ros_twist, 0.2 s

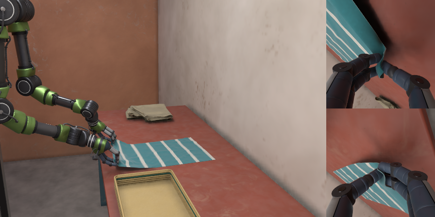R 491 -145 853, 60 9 -80, -73 47 -50, 0, tips 0 -4 142, 12 5 145, -12 5 145. L 504 139 853, 68 0 -73, -55 65 -52, 0, tips 0 4 142, 12 -6 145, -12 -4 144. Base. Camera 356 -1619 1539, 23 93 -28, 97 -24 0

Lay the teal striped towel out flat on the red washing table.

right_twist: {linear: {x: -0.032, y: 0.003, z: -0.059}, angular: {x: 0.00, y: 0.00, z: 0.00}}
right_gripper: {position: 0.000}
right_thumb: {thumb_x: 0.000, thumb_y: 0.000, thumb_z: 0.000}
right_index: {index_x: 0.000, index_y: 0.000, index_z: 0.000}
right_middle: {middle_x: 0.000, middle_y: 0.000, middle_z: 0.000}
left_twist: {linear: {x: -0.027, y: 0.000, z: -0.055}, angular: {x: -0.02, y: 0.03, z: 0.03}}
left_gripper: {position: 0.000}
left_thumb: {thumb_x: 0.000, thumb_y: 0.000, thumb_z: 0.000}
left_index: {index_x: 0.000, index_y: 0.000, index_z: 0.000}
left_middle: {middle_x: 0.000, middle_y: 0.000, middle_z: 0.000}
cmd_vel: {linear: {x: 0.000, y: 0.000}, angular: {z: 0.00}}
